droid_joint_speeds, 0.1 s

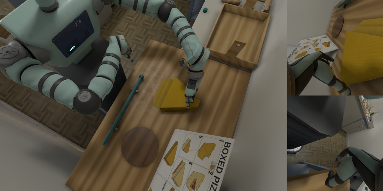R joints 93 15 -84 112 91 -61 -16, 263 151 863, 36 15 -92, -78 60 -20, 47, tips 14 15 91, 13 64 91, 4 86 98. L joints 72 41 -49 72 98 -63 -36, 663 113 897, 40 6 -92, -16 99 0, 60, tips 13 10 103, 13 -89 104, 6 -36 62. Torso joints 208. Base. Camera 661 -183 1548, -27 25 -93, 80 59 -8

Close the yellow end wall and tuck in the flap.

[0.00, 0.00, 0.00, 0.00, 0.00, 0.00, 0.00, 0.34, 0.000, 0.000, 0.000, 0.000, 0.000, 0.000, 0.001, 0.020, -0.001, 0.00, 0.00, 0.00, 0.00, 0.00, 0.00, 0.00, 0.25, 0.000, 0.000, 0.000, 0.000, 0.000, 0.000, 0.000, 0.000, 0.000, 0.000, 0.000, 0.000, 0.00]
